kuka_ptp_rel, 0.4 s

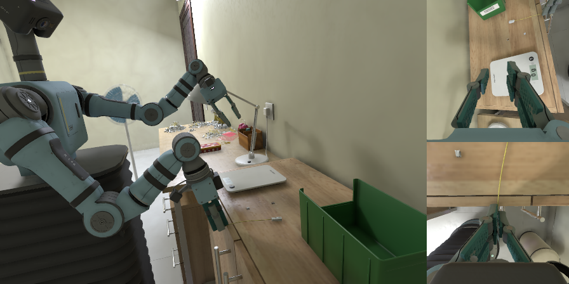R joints 25 6 103 6 -114 2, 452 -240 814, 25 0 -97, -1 -100 0, 1. L joints 67 -8 66 29 -104 98, 587 25 1043, 33 -56 -76, -89 9 -45, 32. Torso joints 293. Camera 350 -806 1195, 19 95 -26, 97 -22 -11

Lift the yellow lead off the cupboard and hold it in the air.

R: PTP_REL {A1 -2.32, A2 0.26, A3 3.61, A4 0.21, A5 -0.41, A6 0.45}
R: GRIP(0.0)
L: PTP_REL {A1 -0.03, A2 -0.02, A3 0.09, A4 -0.01, A5 -0.05, A6 0.02}
